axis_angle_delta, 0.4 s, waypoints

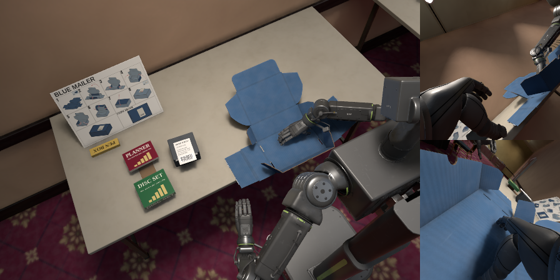R 422 -31 758, 1 2 -100, 10 99 2, 81, tips 12 -32 88, 17 111 90, 3 111 91, -10 111 88, -26 105 71. L 214 338 843, 77 -36 -53, -48 22 -85, 62, tips 13 -2 105, 17 -77 106, 3 -77 105, -11 -77 102, -24 -78 91. Base. Camera -138 546 2112, 48 -15 -87, -43 -90 -9

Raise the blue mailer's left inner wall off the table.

right position: 0.0 -0.2 -0.8; rotation: -0.79 0.50 -0.35 1.3; thumb: 0.2 0.7 0.6; index: 0.1 -0.1 0.0; middle: -0.2 -2.0 0.8; ring: 0.0 0.0 0.0; little: 0.0 0.1 -0.1
left position: 4.1 -4.7 -6.9; rotation: -0.05 0.64 -0.77 0.6; gripper: 6.3; thumb: 0.0 0.0 0.0; index: 0.0 -0.1 0.0; middle: 0.0 0.0 0.0; ring: 0.0 0.0 0.0; little: 0.0 0.0 0.0
base: 0.0 0.0 0.0
